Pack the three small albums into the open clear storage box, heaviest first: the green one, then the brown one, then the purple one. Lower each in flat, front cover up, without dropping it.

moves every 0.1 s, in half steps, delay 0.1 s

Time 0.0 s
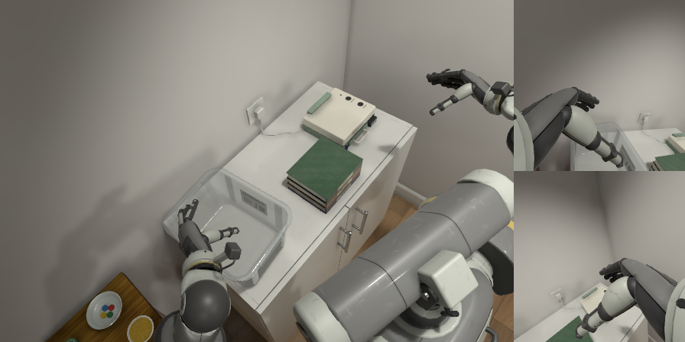C554 R579646400419554521517487598080t513490603i518589604m503590605r489590602l476588586e642697353 L457649329530560574583522448080t513510603i518411604m503411605r489410602l476412586e436691245

hold
Rt500499500i500502500
Rt500493497i500508496m500505498r500502499
Rt500487493i500515492m500511494r500508496l500504497
Rt499484489i500519487m500517488r500512493l499510493
Rt500486489r500517488l498515486
Ri500509492m500509493r500513490l498513488
Rt500496496i500504496m500505496r500508493
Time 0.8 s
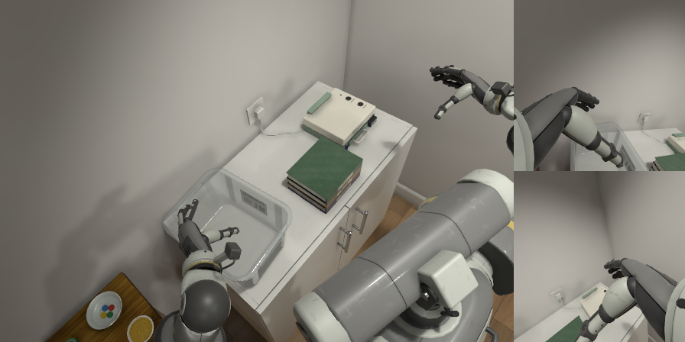C554 R579646400419555521517487598080t512473593i518606594m503605595r489602595l476596580e642697353 L457649329530560574583522448080t513510603i518411604m503411605r489410602l476412586e436691245

Rt500498498r500504497
Ri500500499l499503496
R502492498m500501499 L502490498e502492498
R505476495502500502500e496488511 L505472495502500502500e509474491
R509458493e493474519 L507452493e518456485
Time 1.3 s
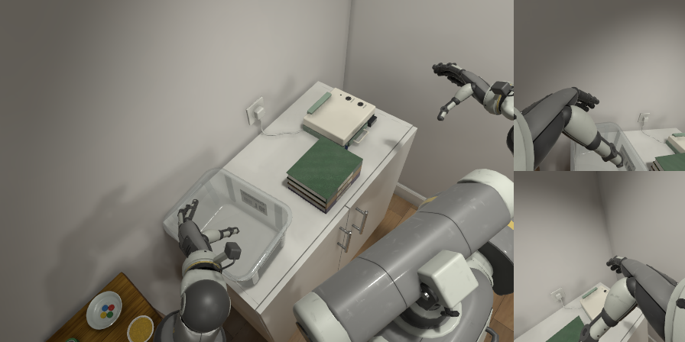C554 R579645399419555521517487598080t512469589i518610590m503610591r489611588l474604572e642697353 L457648329530560574583522448080t513510603i518411604m503411605r489410602l476412586e436691245

R507448495502500502500e495460521 L505444495500500502500e524448482
R500448500e497452521 L502448500e526448484
R495456505e495454517 L497460505e526456486
R493468505498500498500e494464511 L493474507500500498500e528468484
R493486505498500498500e487480506 L493490505497500496500e526484484
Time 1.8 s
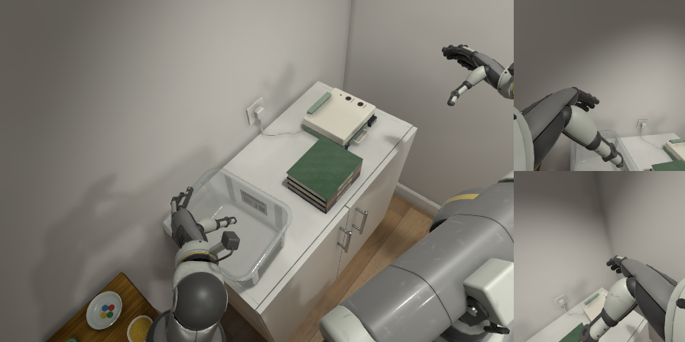C554 R580632399418553522517486597080t512469589i518610590m503611591r489611588l474604571e640687358 L458634328529560574582524448080t513510603i518411604m503411605r489410602l476412586e441678241

R495498505498500498500e487496506 L494502503
hold
hold
L502496500
hold
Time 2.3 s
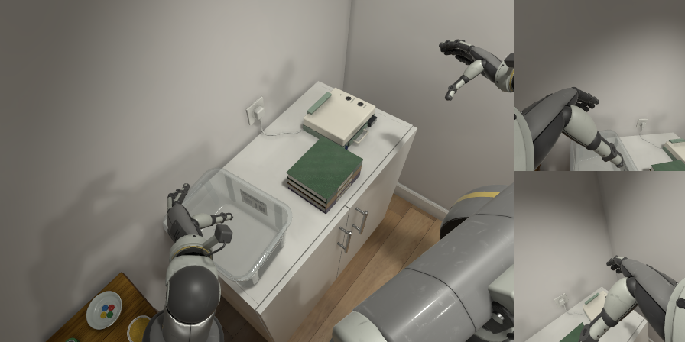C554 R579631400419555521517487598080t512469589i518610590m503611591r489611588l474604571e638685359 L457634329531561573583521448080t513510603i518411604m503411605r489410602l476412586e444676239

hold
R496502501502498498500
R492504501503496493500
R488506504503492491500e491500507
R483508507504486489500e486502512
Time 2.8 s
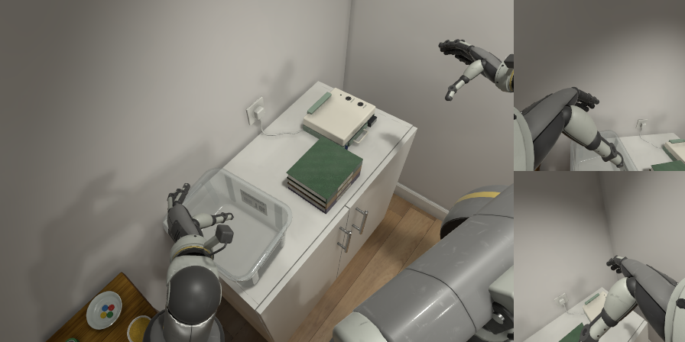C554 R578631400420556521515486598080t512469589i518610590m503611591r489611588l474605571e638685359 L457634329530561574582522448080t513510603i518411604m503411605r489410602l476412586e444676239

R477512508508482485500e484504513
R473514508509480480500e484502517
R467516507511476478500e482500517
R463518508514472476500e481500519
R459520510518470475500e477500520
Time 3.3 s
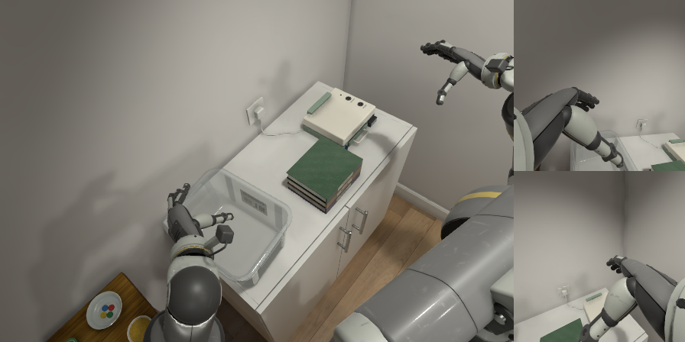C554 R572635401426567512496478598080t512469589i518610590m503611591r489611588l474605571e634685363 L457634329530561574583522448080t513510603i518411604m503411605r489410602l476412586e445676239

R453522509520466473500e475500522
R449524510522462470500e473496524
R447526508525458468500e469494525
R443528509527456467500e469494525
R440528507531454465500e466492528
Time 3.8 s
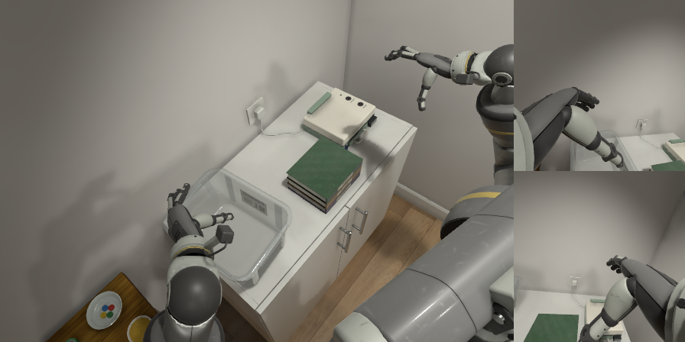C554 R560642404444583505458467584080t512469589i518610590m503611591r489611588l474605571e628684369 L457634329530561574583522448080t513510603i518411604m503411605r489410602l476412586e444676239

R438528506535450464500e466490530
R436528506537446466500e466488528
R436532506539444466500e466486528
R436532506541442465500e464484526
R436532504543442465500e464482526
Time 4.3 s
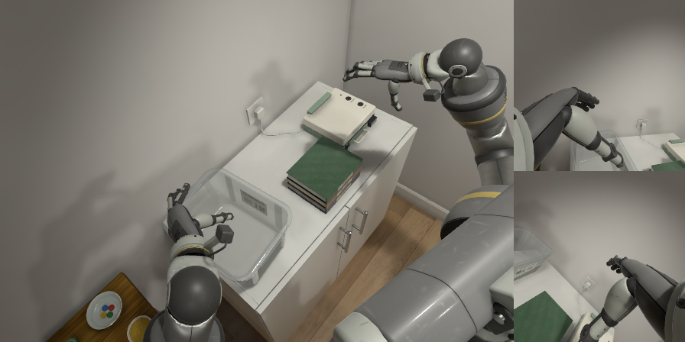C554 R544650406470594513416467542080t512469589i518610590m503611591r489611588l474605571e619681377 L457634329530561574583522448080t513510603i518411604m503411605r489410602l476412586e444676239

R436532504545440467500e466480526
R438534506547438466500e467478525
R440536507546436469500e469476523
R444534507546436469500e471474521
R446536506546436469500e473472520
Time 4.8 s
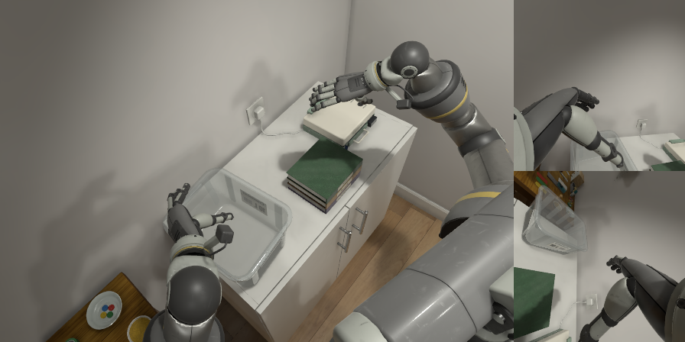C554 R528659408485590540402493480080t512469589i518610590m503611591r489611588l474605571e609675383 L457634329530561574583522448080t513510603i518411604m503411605r489410602l476412586e444676239

R451536510546436471500e474470518
R455538511544436471500e478470518
R459536512542438471500e480468515
R466536513538440472500e480468515
R470534515536440472500e484470513
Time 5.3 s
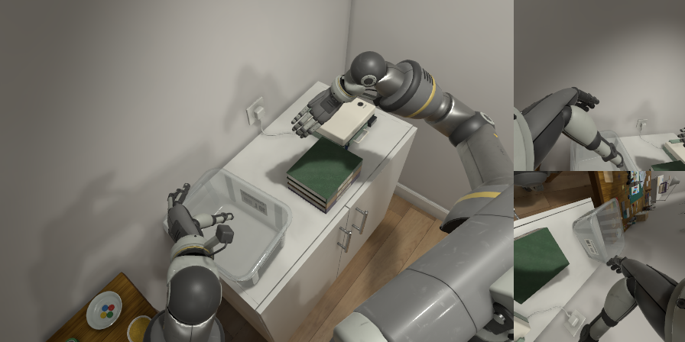C554 R515668411477574564433535435080t512469589i518610590m503611591r489611588l474605571e603667388 L457634329530561574583522448080t513510603i518411604m503411605r489410602l476412586e445676239

R476536516534442472500e485470510
R480534517533444475500e489470510
R487534518529448475500e491472509
R491532520525452476500e491472507
R495528521523454476500e493474505
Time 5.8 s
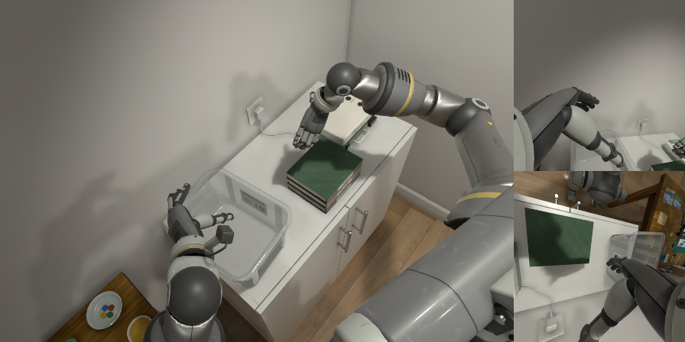C554 R508677416459561568483568429080t512469589i518610590m503611591r489611588l474605571e599659391 L457634329530561574582522448080t513510603i518411604m503411605r489410602l476412586e444676239

R499526520521456477500e495476505
R501526520519460479500e495478505
R503524520515464481500e497480505
R507520517513470482500e498482502
R508516515512474484500e498484502
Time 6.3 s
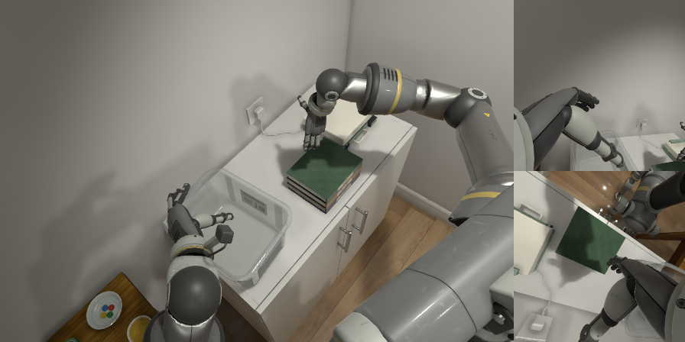C554 R507684421446559560523579443080t512469589i518610590m503611591r489611588l474605571e597653393 L457634329530561574583522448080t513510603i518411604m503411605r489410602l476412586e444676239

R506514513510476486500e498486502
R506514513506480489500e498488502
R506510511505486491500e500490500
R505506507503490493500e500494500
R503504504503494495500e500496500
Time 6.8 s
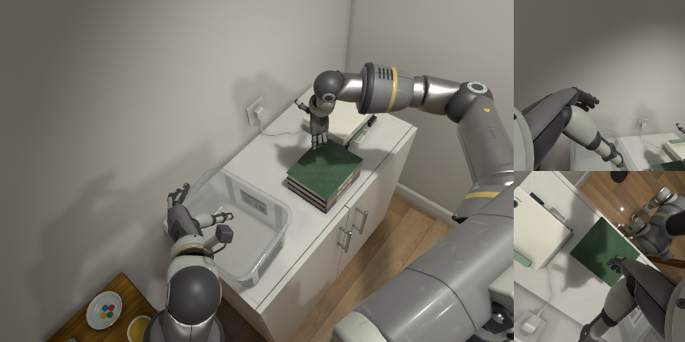C554 R509688425442561554543579457080t512469589i518610590m503611591r489611588l474605571e597649393 L457634329530561574582522448080t513510603i518411604m503411605r489410602l476412586e444676239

hold
hold
hold
R484518515
R467538533
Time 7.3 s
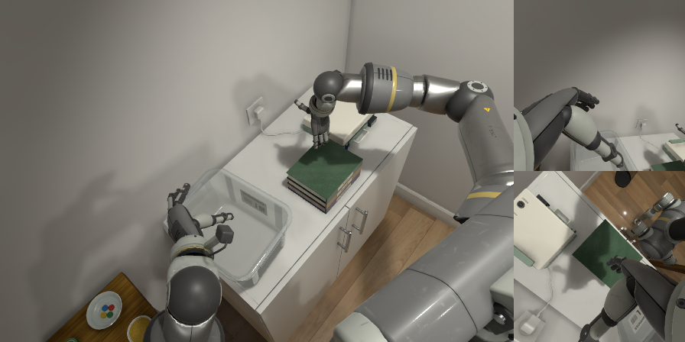C554 R509688425442561553546579459080t512469589i518610590m503611591r489611588l474605571e597649393 L457634329530561574582522448080t513510603i518411604m503411605r489410602l476412586e445676239

R454554546
R451558550
R451560548
R452558546
R463560536
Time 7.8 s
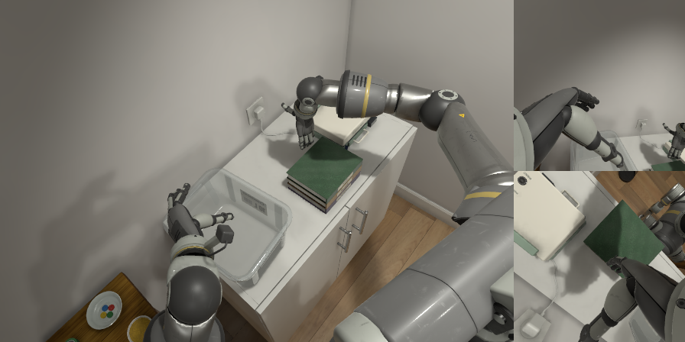C554 R499700435442562553546579459080t512469589i518610590m503611591r489611588l474605571e582654393 L457634329530561574582522448080t513510603i518411604m503411605r489410602l476412586e445676239

R478560526
R490554512
R500548500
R514530488
R527512476
